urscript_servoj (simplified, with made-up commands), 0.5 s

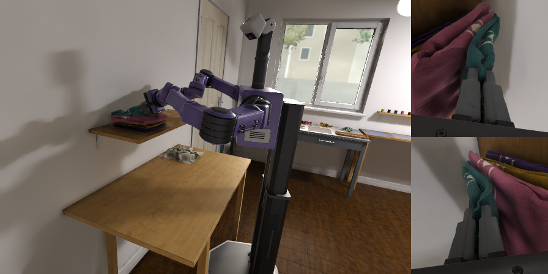R joints 110 18 82 115 4 118 157, 531 2 450, 90 -11 -42, -41 11 -91, 8. L joints 88 68 100 125 -109 -43 -33, 568 132 450, 75 -53 -40, 41 -11 91, 7. Torso joints 836. Base. Camera 184 1100 638, 9 -95 -29, -99 -11 7
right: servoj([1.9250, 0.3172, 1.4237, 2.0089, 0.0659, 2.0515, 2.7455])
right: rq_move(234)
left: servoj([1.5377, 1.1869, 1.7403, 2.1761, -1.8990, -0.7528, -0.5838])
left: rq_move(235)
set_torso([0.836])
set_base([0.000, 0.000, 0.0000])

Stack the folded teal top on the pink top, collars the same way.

right: servoj([1.8796, 0.2974, 1.4070, 2.0575, -0.0370, 2.1290, 2.7603])
right: rq_move(244)
left: servoj([1.4805, 1.2508, 1.7279, 2.2519, -2.0312, -0.6962, -0.5284])
left: rq_move(238)
set_base([0.000, 0.000, 0.0001])
